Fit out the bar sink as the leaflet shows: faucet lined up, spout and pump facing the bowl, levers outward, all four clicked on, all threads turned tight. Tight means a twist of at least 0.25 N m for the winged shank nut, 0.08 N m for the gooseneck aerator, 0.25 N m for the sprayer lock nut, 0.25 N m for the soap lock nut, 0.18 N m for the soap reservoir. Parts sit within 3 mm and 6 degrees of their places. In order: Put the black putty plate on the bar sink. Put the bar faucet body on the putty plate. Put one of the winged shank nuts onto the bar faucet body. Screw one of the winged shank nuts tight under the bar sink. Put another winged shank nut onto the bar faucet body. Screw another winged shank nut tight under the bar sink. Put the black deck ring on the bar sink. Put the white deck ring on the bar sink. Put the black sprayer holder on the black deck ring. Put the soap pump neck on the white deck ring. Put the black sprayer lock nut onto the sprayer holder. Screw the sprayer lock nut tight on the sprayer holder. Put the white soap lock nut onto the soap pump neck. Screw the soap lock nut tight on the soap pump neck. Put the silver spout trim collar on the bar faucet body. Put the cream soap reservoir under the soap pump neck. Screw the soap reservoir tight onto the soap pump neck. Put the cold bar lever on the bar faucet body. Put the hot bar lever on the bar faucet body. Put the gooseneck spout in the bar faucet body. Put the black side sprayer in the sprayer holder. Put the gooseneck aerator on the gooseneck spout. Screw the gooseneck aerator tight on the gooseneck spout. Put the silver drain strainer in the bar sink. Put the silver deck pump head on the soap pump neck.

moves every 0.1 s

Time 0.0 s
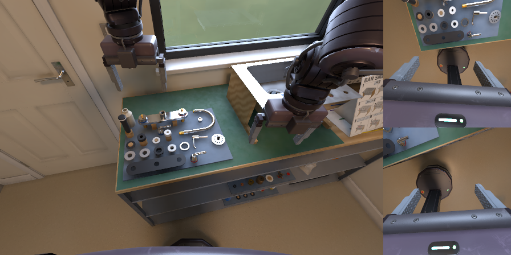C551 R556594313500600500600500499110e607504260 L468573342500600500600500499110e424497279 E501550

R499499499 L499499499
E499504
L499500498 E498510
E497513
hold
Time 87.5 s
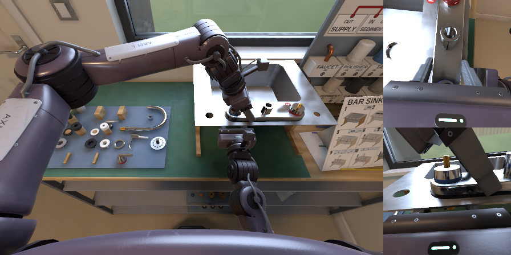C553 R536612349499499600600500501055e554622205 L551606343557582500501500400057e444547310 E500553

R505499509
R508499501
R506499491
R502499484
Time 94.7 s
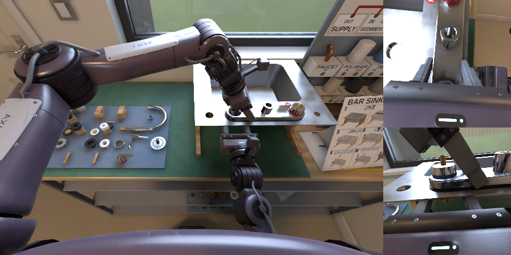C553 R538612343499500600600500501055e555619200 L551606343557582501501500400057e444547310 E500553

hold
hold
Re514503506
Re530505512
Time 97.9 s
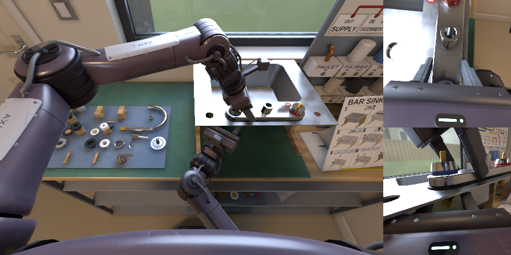C553 R541613347555480581583500444046e545627230 L551606343557582500501500400057e444547309 E500553

hold
R500499499500500500494
hold
R500499499500500500494
hold
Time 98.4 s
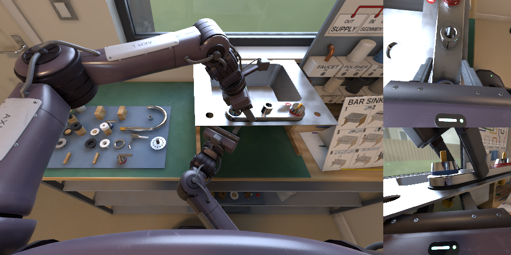C553 R541613347555481581583500444046e545627230 L551606343557582501501500400057e444547310 E500553

R499499499500495500500
R498499500500488500500
R498499500500483500500
R497499500500482500500
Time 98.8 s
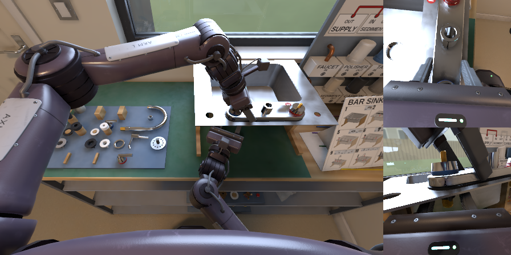C553 R540613348538481590592500461046e555627226 L551606343557582501501500400057e444547310 E500553

R497499500501482500500
R497499500501482500500
R498499500500487500500
hold
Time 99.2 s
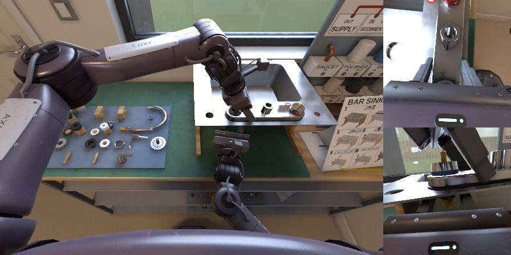C553 R538613348518481597598500482046e572626222 L551606343557582501501500400057e444547310 E500553

hold
R500499499500499500500
R499499499501492500500
R497499500501485500500
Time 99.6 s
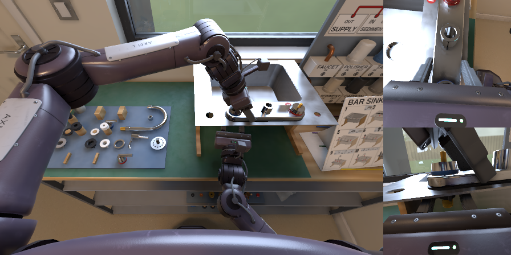C553 R538612348513481597599500487046e576625222 L552606343557582501501500400057e444547310 E500553

R497499499500482500500
R497499499500482500500
R497499499500482500500
R497499499500484500500
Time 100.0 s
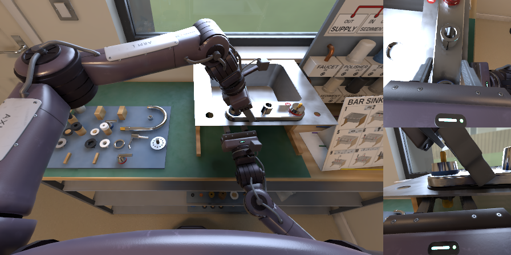C553 R537612348485481597599500515046e594618222 L551606343557582501501500400057e444547310 E500553

R498500499500490500500
hold
hold
R498500499500493500500
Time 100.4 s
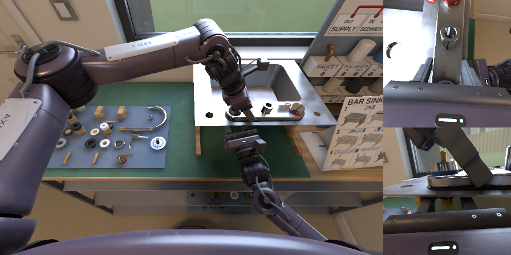C553 R536612348475481595597500525046e599615223 L551606343557582501501500400057e444547310 E500553

R497500498500486500500
R497500498500484500500
R497500498500484500500e525480513
R497500498500483500500
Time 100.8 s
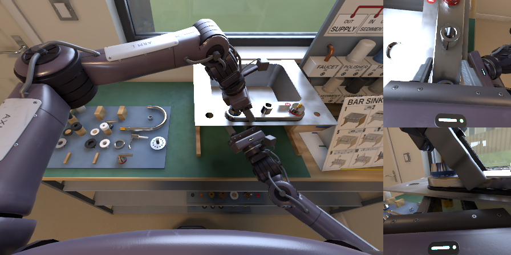C553 R535613347453480586588500548046e609607227 L551606343557582501501500400057e444547310 E500553

R497500498500484500500
R498500498500491500500
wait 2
R500500499500500500510
R500500499500500500509
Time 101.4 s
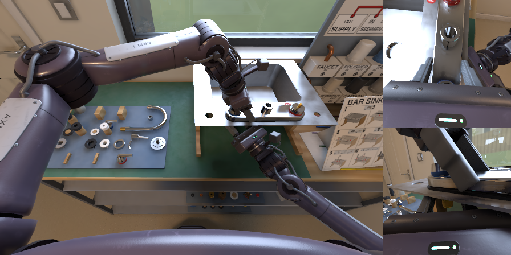C553 R534613347443480580581500558046e614603230 L551606343557582501501500400057e444547310 E500553

hold
hold
R499499499500501500500
R499499500500507500500
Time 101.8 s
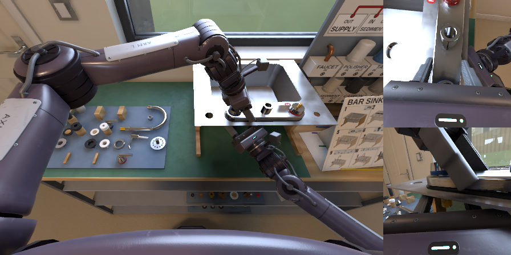C553 R534613347445480581583500556055e614603230 L551606343557582501501500400057e443547310 E500553

R500499500500514500500
R502498500500517500500
R503499500500518500500
R502499500500518500500
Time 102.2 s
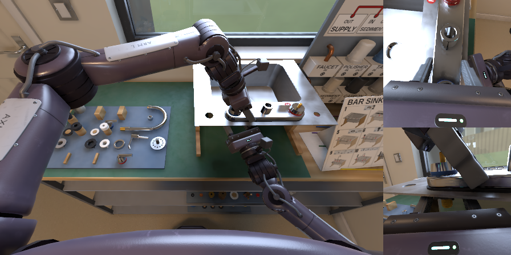C553 R536613348467481592594501533055e605610225 L551606343557582501501500400057e444547310 E500553

R502500500500518499500
R503499500500518499500
R502499499500517500500
R502499499500517500500
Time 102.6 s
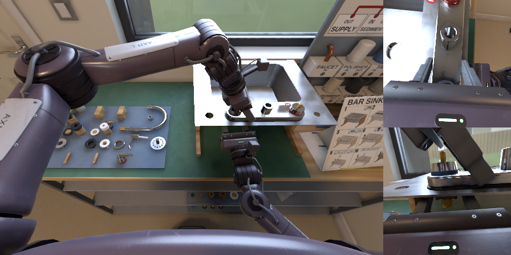C553 R537613348493481598600500507055e591619222 L551606343557582501501500400057e444547310 E500553

R503499500500518500500
R502499499501518500500
R502500498501518500500
R502500498500518501500
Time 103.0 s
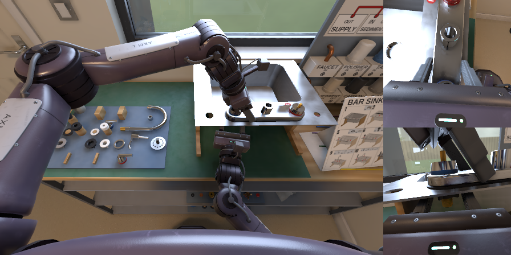C553 R539613348520480596598500480055e573625222 L551606343557582501501500400057e444547310 E500553

R503499499500518500500
R503499498500517500500
R502499498500517500500
R502499498500518500500
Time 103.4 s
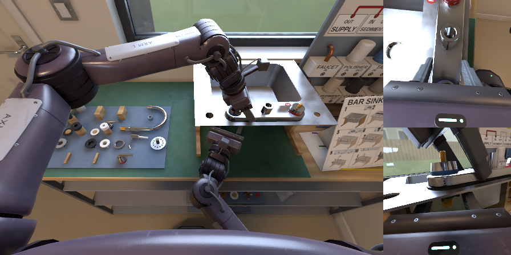C553 R540613348545481587589500454055e555627226 L551606343557582501501500400057e444547310 E500553

R502499497500516500500
R501499497500510500500
hold
hold
